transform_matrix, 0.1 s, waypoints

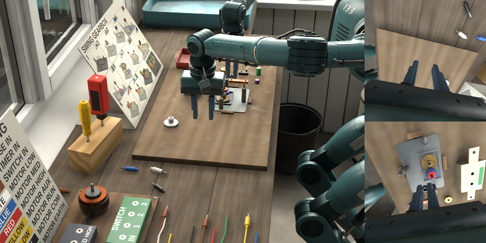R 449 -24 97, 0 0 -100, 100 0 0, 11. L 491 305 143, -1 0 -100, 100 0 -1, 32. Base. Camera 288 1635 973, 16 -83 -54, -98 -18 -2
right matrix: 0.001 1.000 0.002 0.449 1.000 -0.001 0.004 -0.024 0.004 0.002 -1.000 0.097; gripper: 0.011
left matrix: 0.002 1.000 -0.014 0.491 1.000 -0.002 0.004 0.305 0.004 -0.014 -1.000 0.143; gripper: 0.032
base: 0.000 0.000 0.000

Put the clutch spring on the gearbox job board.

right matrix: 0.002 1.000 0.001 0.375 1.000 -0.002 0.003 -0.067 0.003 0.001 -1.000 0.067; gripper: 0.000
left matrix: 0.003 1.000 -0.009 0.491 1.000 -0.003 -0.005 0.304 -0.005 -0.009 -1.000 0.143
base: 0.000 -0.001 0.000
